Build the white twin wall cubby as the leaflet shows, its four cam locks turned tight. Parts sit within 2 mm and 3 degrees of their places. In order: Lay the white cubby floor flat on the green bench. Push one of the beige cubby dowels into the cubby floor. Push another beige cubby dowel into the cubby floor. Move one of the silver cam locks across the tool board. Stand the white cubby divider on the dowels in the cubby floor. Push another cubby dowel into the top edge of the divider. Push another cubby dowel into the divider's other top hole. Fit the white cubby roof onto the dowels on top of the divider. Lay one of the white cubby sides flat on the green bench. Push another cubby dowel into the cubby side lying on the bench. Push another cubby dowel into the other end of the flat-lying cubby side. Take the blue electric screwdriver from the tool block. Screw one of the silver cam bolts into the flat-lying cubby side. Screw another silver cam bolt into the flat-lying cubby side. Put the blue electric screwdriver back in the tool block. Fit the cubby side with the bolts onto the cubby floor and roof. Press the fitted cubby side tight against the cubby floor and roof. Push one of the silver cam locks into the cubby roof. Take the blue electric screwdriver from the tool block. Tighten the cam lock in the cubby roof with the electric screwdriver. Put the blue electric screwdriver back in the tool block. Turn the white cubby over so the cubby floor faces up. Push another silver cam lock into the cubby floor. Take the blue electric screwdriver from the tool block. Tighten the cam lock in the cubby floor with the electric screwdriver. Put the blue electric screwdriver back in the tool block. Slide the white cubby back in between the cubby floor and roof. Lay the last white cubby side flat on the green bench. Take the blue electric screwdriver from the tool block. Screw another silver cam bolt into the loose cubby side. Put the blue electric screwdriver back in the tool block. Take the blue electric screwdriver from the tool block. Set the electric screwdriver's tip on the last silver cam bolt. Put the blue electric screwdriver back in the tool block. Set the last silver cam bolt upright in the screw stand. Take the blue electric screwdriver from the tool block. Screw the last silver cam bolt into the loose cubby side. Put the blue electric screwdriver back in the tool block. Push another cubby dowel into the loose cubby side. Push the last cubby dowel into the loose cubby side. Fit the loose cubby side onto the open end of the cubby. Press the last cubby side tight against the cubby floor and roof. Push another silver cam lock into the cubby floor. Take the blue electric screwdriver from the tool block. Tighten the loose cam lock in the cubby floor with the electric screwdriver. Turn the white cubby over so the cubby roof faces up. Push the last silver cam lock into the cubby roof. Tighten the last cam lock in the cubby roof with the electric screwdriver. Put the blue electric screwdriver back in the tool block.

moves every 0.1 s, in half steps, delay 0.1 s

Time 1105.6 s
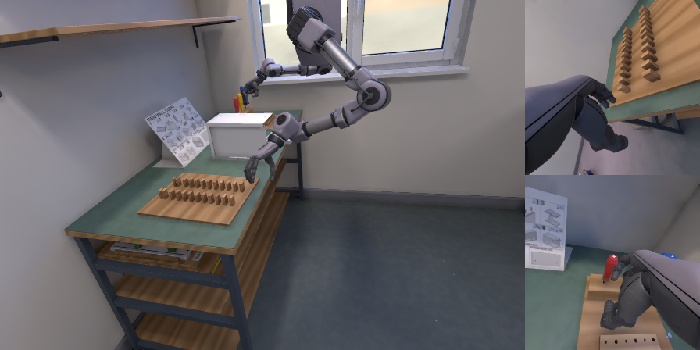C528 R469602706476594475420496560023t515520608i523573609m505544574r489540566l473537559e583565700 L483628486496592460597513521065t515494624i524413625m505413625r486414622l464413609e581562485

B500500455
L499500502 B500500442
B500500439
B500500441
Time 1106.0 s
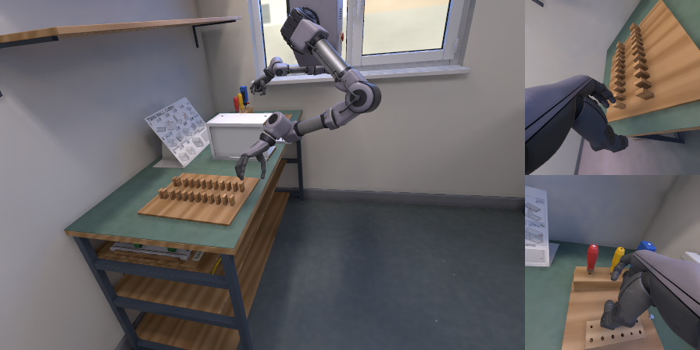C528 R486602717473594478429496571023t515520608i523573609m505544574r489540566l473537559e601565695 L470628497491592461599513508065t515494624i524413625m505413625r486414622l464413609e566562482

B500500452
B500500469
hold
hold
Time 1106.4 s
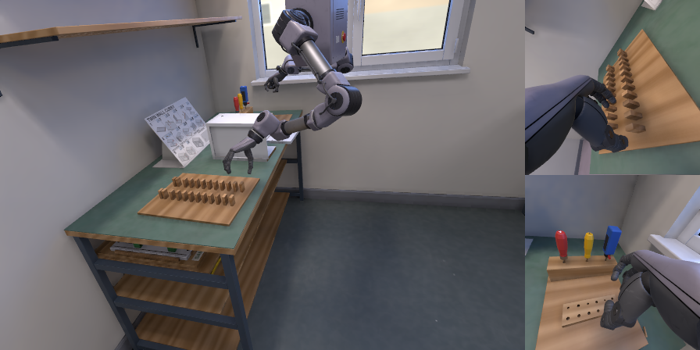C528 R504602725470594482439496579023t515520608i523573609m505544574r489540566l473537559e612565689 L460628509486592463599513495065t515494624i524413625m505413625r486414622l464413609e555562482

R501504503501500498500 B500500500
R515528515510494491500
R531552530519488484500
R539564536523486481500
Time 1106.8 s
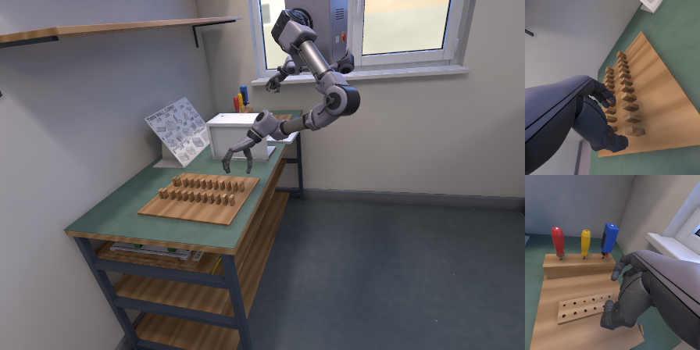C528 R506606728475596486437495577023t515520608i523573609m505544574r489540566l473537559e612567688 L460628509486592463599513495065t515494624i524413625m505413625r486414622l464413609e555562482

R540568538524486479500
R539566538524488479500
R537566535524488479500
R539566536524486479500
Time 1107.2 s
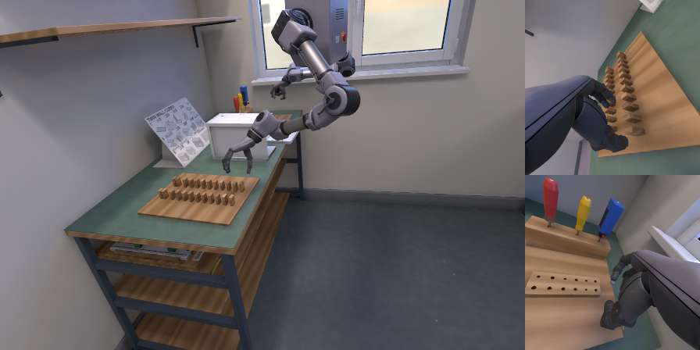C528 R515621736490599501428492569023t515520608i523573609m505544574r489540566l473537559e611572682 L460628509486592463599513495065t515494624i524413625m505413625r486414622l464413609e555562482

R540568538524486479500
R539566538523488481500
R536564534523488481500
R531556535519490484500
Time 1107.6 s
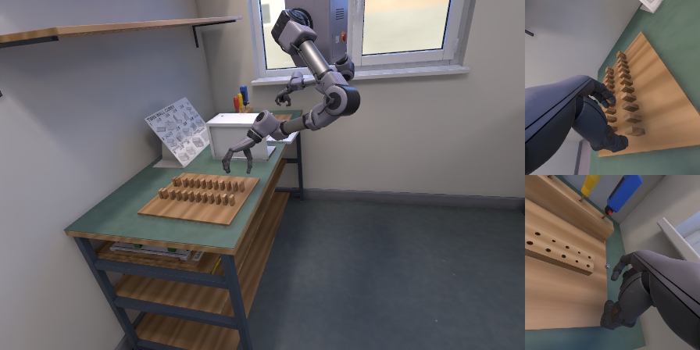C528 R524635745504598517420492560023t515520608i523573609m505544574r489540566l473537559e608576677 L460628509486592463599513495065t515494624i524413625m505413625r486414622l464413609e555562482

R525546534513492490500
R520534536507496494500
R514526534
R509518532
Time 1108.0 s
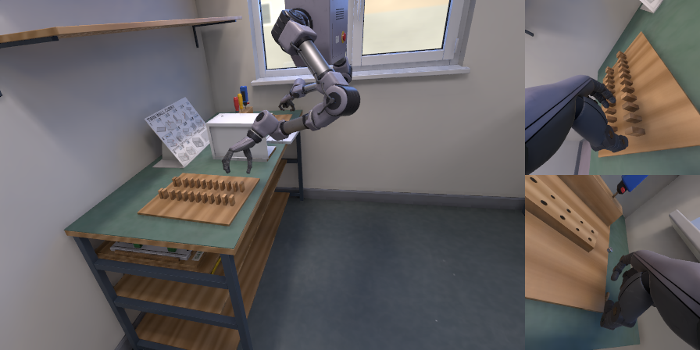C528 R529644753509596526417493555023t515520608i523573609m505544574r489540566l473537559e604578677 L460628509486592463599513495065t515494624i524413625m505413625r486414622l464413609e555562482

R506516526
R505510519
R504506510
hold
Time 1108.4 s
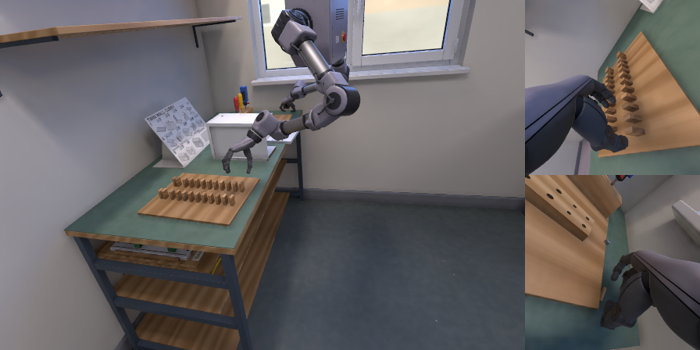C528 R530647758509596526417493556023t515520608i523573609m505544574r489540566l473537559e602578679 L460628509486592463599513495065t515494624i524413625m505413625r486414622l464413609e555562482

hold
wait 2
R500502500
hold
hold
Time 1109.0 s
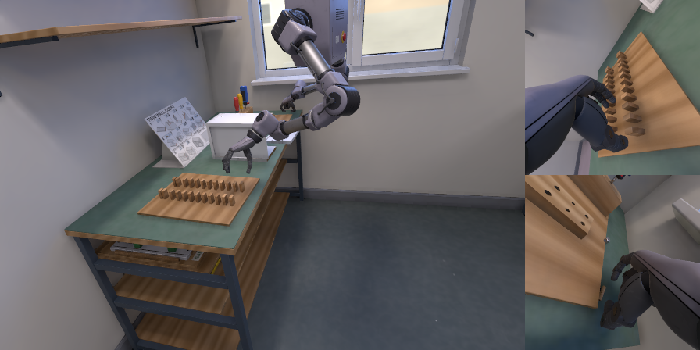C528 R531648758509596526417493556023t515520608i523573609m505544574r489540566l473537559e602578679 L460628509486592463599513495065t515494624i524413625m505413625r486414622l464413609e555562482

hold
R499510502
R499520502
R497520501
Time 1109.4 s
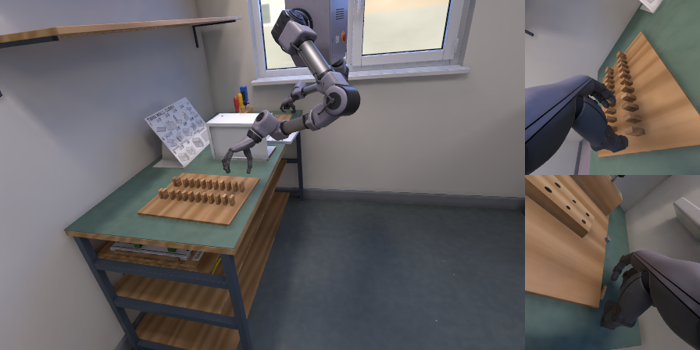C528 R530650758509596526417493556023t515520608i523573609m505544574r489540566l473537559e600579678 L460628509486592463599513495065t515494624i524413625m505413625r486414622l464413609e555562482

R500518500
R500514500
R500514500
hold
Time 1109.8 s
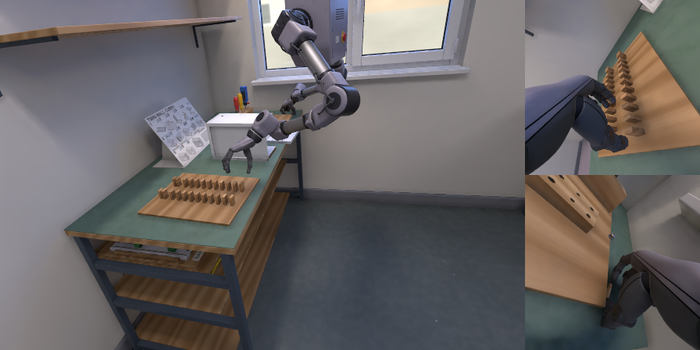C528 R530653759509596526417493555023t515520608i523573609m505544574r489540566l473537559e598581677 L460628509486592463599513495065t515494624i524413625m505413625r486414622l464413609e555562482

hold
R501504498t501499500
hold
Rt501502500i500499500
Rt501505501i500495500
hold
Ri500495501
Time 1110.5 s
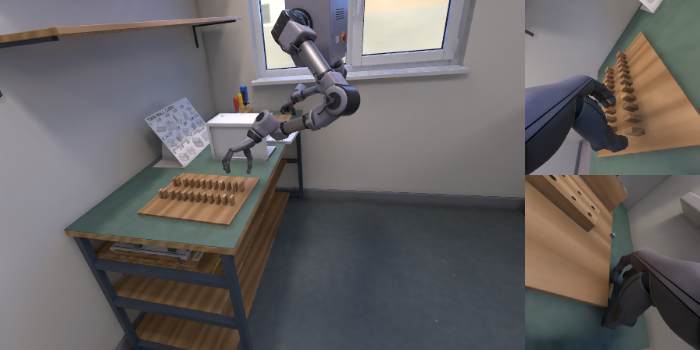C528 R530653758509596526417493555019t515523608i523569609m505544574r489540566l473537559e598581677 L460628509486592463599513495065t515494624i524413625m505413625r486414622l464413609e555562482

Ri500495500
Ri500495500
Rt501502500i500495500
Rt501499500i500499500
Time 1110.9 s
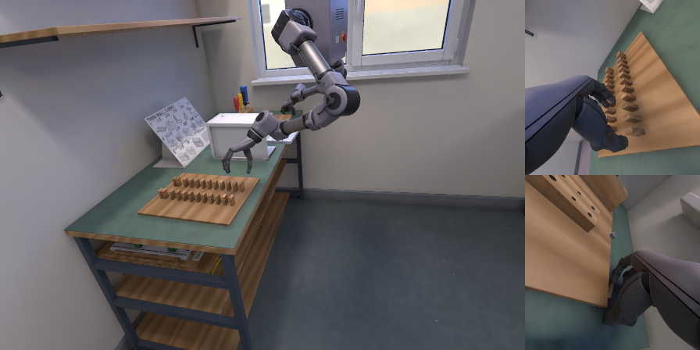C528 R530653759509596526417493555015t515524608i522565610m505544574r489540566l473537559e598581677 L460628509486592463599513495065t515494624i524413625m505413625r486414622l464413609e555562482

Rt501502499i500497498m500500498r500500498l500500498
Rt501503499m500500497r500500497
R501502498t501505499i500496498m500500497l500500497
Ri500496499m500500497r500500497
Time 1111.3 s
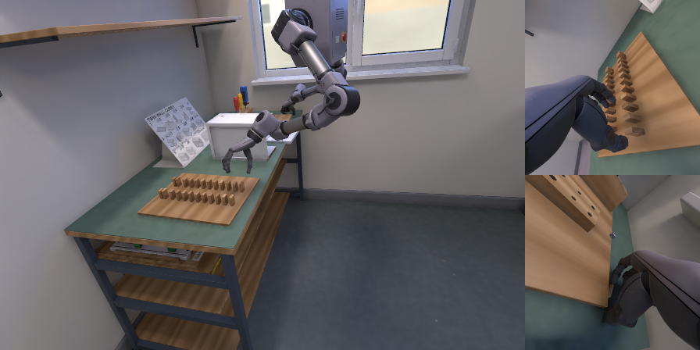C528 R530653759509596526417493555014t515525608i522564609m505544571r489540563l473538557e598581677 L460628509486592463599513495065t515494624i524413625m505413625r486414622l464413609e555562482

Rm500500497r500500497l500500498
Ri500497500m500500497l500500498
Rt501503500i500497500m500500497r500500497l500500498
Ri500496499m500500497r500501498l500501498
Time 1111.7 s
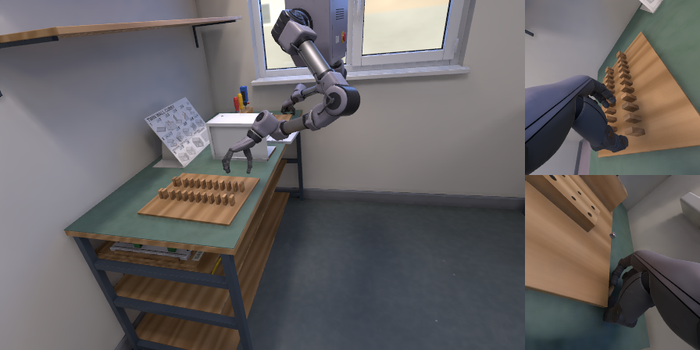C528 R530653759509596526417493555010t515527607i522561609m505544568r489540560l473538555e598581677 L460628509486592463599513495065t515494624i524413625m505413625r486414622l464413609e555562482

Rt501503500i500496499r500501498
Rt501504499m500501498l500501499
Ri499496499r500501499l500501499
R500502500
R502502501497500501500
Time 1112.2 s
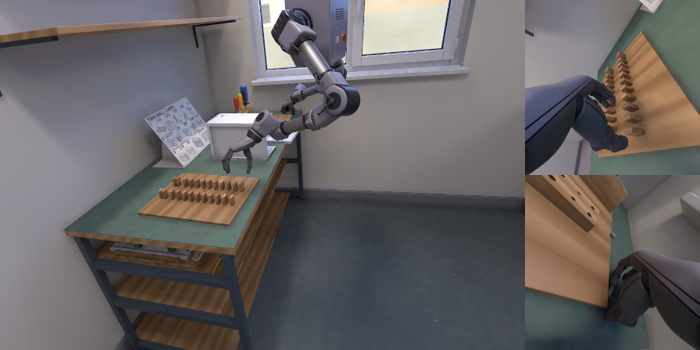C528 R530653759509596526417493555008t514529607i522560609m505545565r488541558l473539553e598581677 L460628509486592463599513495065t515494624i524413625m505413625r486414622l464413609e555562482

Rt502503500i500495499r500501499l500501499
R503502499497500501500
R503502499497500501500
R502504501496500500500
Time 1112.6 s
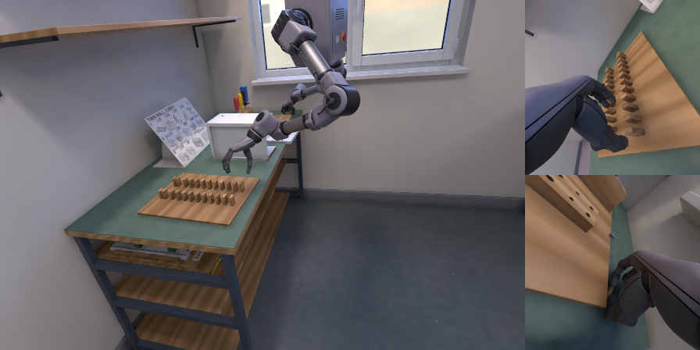C528 R530653759508597524417493555006t515531608i522559609m505545565r488543557l472540552e598580678 L460628509486592463599513495065t515494624i524413625m505413625r486414622l464413609e555562482

hold
R503504499497502501500
R504502500497502501500
R504504502497500501500
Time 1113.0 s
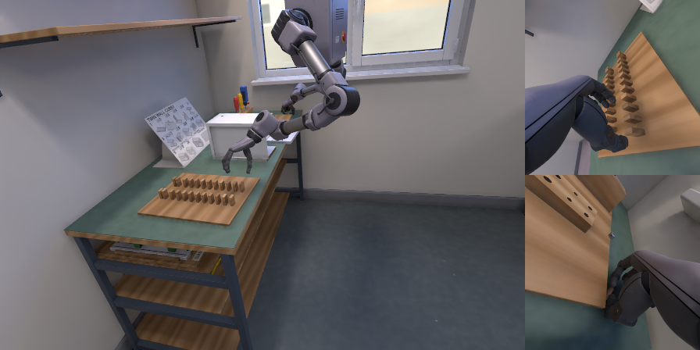C528 R530653759508597522417494556006t515531608i522558609m505545565r488543557l472540552e598580679 L460628509486592463599513495065t515494624i524413625m505413625r486414622l464413609e555562482

R502504501497500501500
R503502499497500501500
R503502499497500501500
R502502501497500501500
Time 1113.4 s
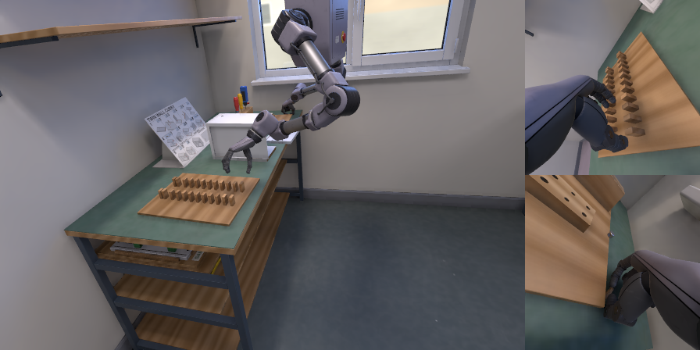C528 R530653760507598520417495556005t515531607i522558609m505545565r488543557l472540552e598579680 L460628509486592463599513495065t515494624i524413625m505413625r486414622l464413609e555562482

R502502501497500501500
hold
hold
hold
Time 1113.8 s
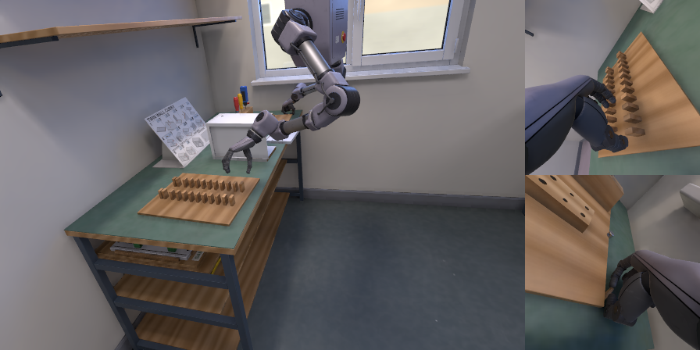C528 R531653760506598518417495556004t516531607i522557609m505545565r488543557l472540552e598579681 L460628509486592463599513495065t515494624i524413625m505413625r486414622l464413609e555562482

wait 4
Rt500501500i500499500r500499501l500499501
Rt500499500i500503500m500499504r500498504l500498503
Rt500497501i501506501m500498508r500499505l500499504
Rt500496501i501507501r500499506l500499505
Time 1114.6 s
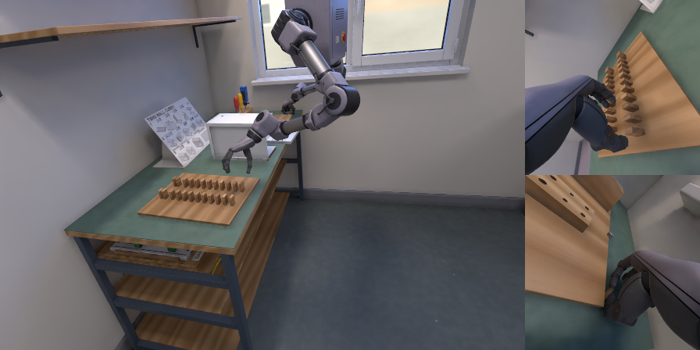C528 R531653760506598518417495556005t515531607i522558608m505544567r488541559l473539554e598579681 L460628509486592463599513495065t515494624i524413625m505413625r486414622l464413609e555562482

Rt500496501i501506501m500500506r500499506l500499505
Rt500496501i500505501
hold
hold
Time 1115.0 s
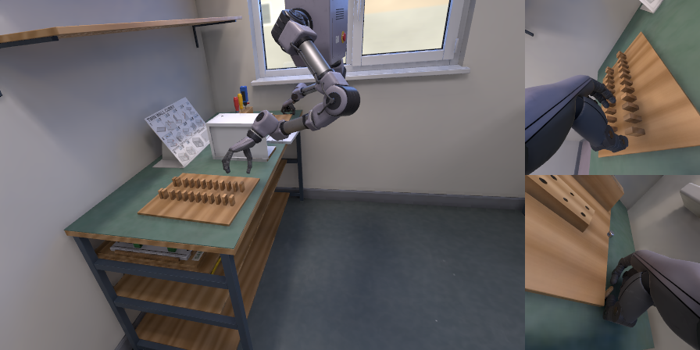C528 R531653760506598518417495556012t515528608i523566609m505543574r489540566l473537559e598579681 L460628509486592463599513495065t515494624i524413625m505413625r486414622l464413609e555562482

R503500499t500498501
R507500499
R512498498
R511500500i500499500
